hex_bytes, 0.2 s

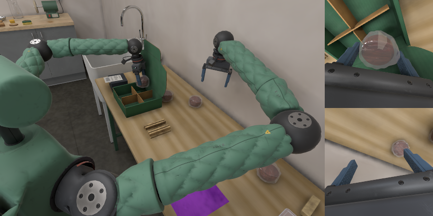R 282 477 850, 0 100 0, -91 0 42, 110. L -110 583 1039, 17 99 -3, 22 0 98, 83. Base. Camera 702, 2 61 79, 100 -3 0

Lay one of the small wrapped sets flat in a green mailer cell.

80080080080080080000086A81B9098008008004D4800800800
